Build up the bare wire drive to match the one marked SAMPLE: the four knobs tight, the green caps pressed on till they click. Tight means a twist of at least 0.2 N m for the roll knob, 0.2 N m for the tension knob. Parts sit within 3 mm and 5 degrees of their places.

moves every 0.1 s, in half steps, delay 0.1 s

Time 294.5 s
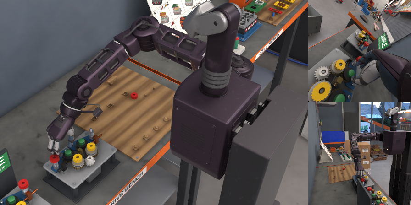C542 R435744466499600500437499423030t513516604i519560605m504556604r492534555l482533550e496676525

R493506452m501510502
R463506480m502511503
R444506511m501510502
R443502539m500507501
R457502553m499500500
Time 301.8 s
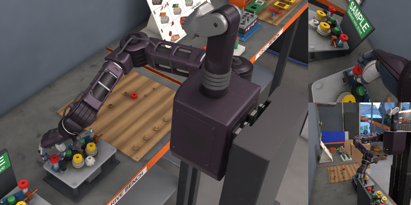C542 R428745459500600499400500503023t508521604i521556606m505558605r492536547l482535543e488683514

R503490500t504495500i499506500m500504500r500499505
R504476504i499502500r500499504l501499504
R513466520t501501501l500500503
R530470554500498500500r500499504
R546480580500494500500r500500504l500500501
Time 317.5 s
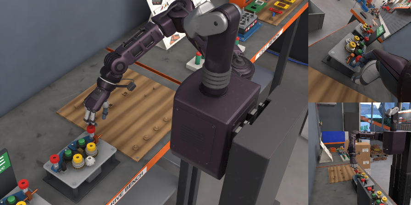C542 R458744499499600500433500426031t512516604i519558605m503560604r491534555l482532550e524671546

R491506452m502510503
R461506484m502510503
R447502516m501504501
R450502543
R462500557
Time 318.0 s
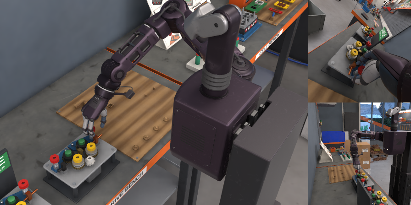C542 R455745491500600500434500425036t512516604i520562606m507567606r491534555l482532550e518671543

R487500553i499496499m499497499
R513500537i498492499m499497499
R537498504i499495499e529484514
R551498475i500499500e522468509
R552500450i501501500
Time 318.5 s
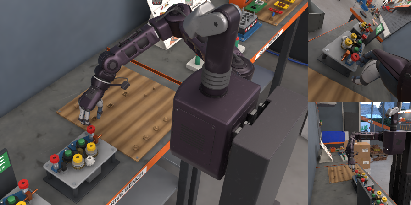C542 R453745502500600500433500425034t512516604i519561605m505563605r491534555l482532550e522675545

R545502434i502506501
R522506433i502506501m502502501
R495508447500494497500i501503500m502510504
R454508480501484499500i500501500m502510504
R438504503501472499500i499499500m501503501
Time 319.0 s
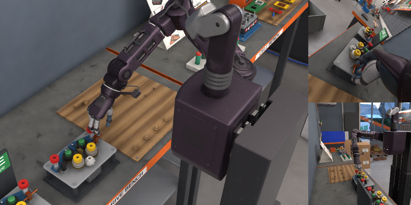C542 R460745490500600500434500425033t512516605i521563605m505561605r491534555l482532550e520669544

R454502509500470500500m500499500
R482498501499476501500
R499498496
hold
Rm500500499
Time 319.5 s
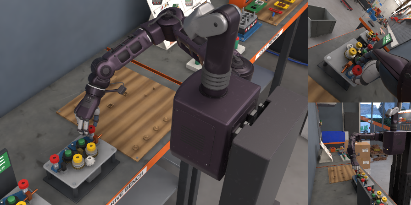C542 R452745491500600500449500414034t512516604i520562605m505563606r491534555l482532550e515677542

hold
hold
hold
Rt500505500i500495500m500496500
hold
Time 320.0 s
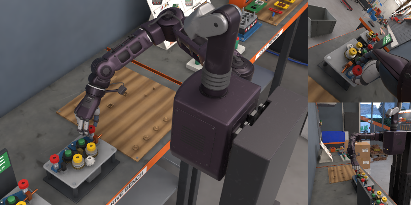C542 R452746491500600500449500414034t512516604i520562605m505563605r491534555l482532550e515677542

Rt500505500i500495500m500496500
Rt500504500i500495500m500496500
Rt500499500i500495500m500496500
Rt500499500i500499500m500496500
Rt500501499i500498499m500500501
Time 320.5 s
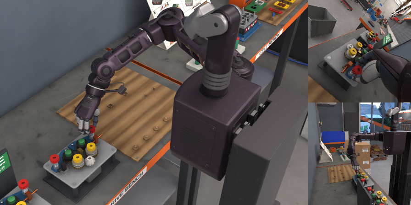C542 R452745491500600500449500414024t512520605i520556606m505556605r491534555l482532550e515677542

Rt502515497i499492498m500495498r500500499l501501500
Rt503527491i498486496m499489495r500500498l501501498
hold
R500500497500502500500t502525491i498485495m500488495r500500498
R499500499501520499500t502525491m500488495r500500498l500500498e499474499
R499500499501540499500t502526490r500500498
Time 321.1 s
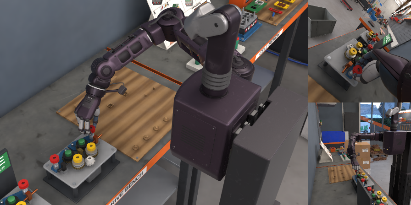C542 R452746491500600500448500414019t513523604i520555606m505555605r491534553l482533548e516677542

R500500497501550499500t503528489i497484494m499487494r500500498l500500498
R500500497500552500500t505531486i497483493m499485493r500500498l500501498e495448491
R500500497500552500500t508533485i497482493r500500498e506496503
R499500499500554500500m500483492r500500498l500501498
R499500501500556500500t512533485i496484494r500501498
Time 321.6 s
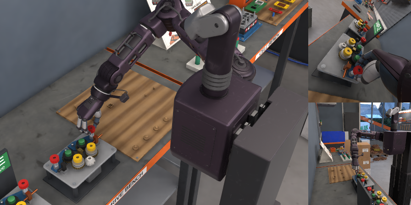C542 R452746491501600501420501440017t506523604i521552605m505555605r491534550l482534545e515668541

R499498501501556501500t514533485r500501498
R499498501501556501500
R499498501499554501500
R499498501499544501500t516533484r500501499l500501499
R499498501500530500500
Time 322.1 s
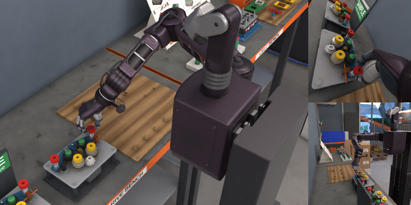C542 R452746491500600500402500481017t505524603i521552605m508556605r492535548l482534543e517679543

R499498501503522500500t518533484m496481491
R499498501501520499500
R500500500500500500500t519533484i496484493
R500500497i496483492m502484492
Rt519534483m503485493
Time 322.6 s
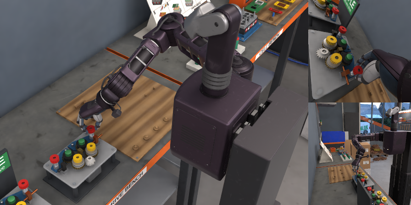C542 R452746491500600500400500497016t506524603i521552605m502554604r492536547l481535542e517682542

hold
hold
R502498493t514532486i497482493m499486493
Rt507515496i499491498m499493498
R502496493t500499500i501500500m499500500
Rt500498500i500502500m500502500
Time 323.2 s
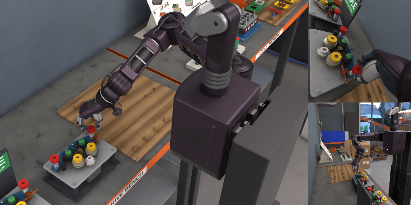C542 R452746491500600500400500494019t509523604i521555606m506554605r492536547l481535542e517682542

R502494493t501496500i499504500m500504500
R502492496t503491500i500509500m500510500r500500501l500499501
R504478499t504492500i499508500m500510500r500499503l501498504
R511462503t503496500i500504500m500505500l500499503
R533444518m500499500r500498505l501499505
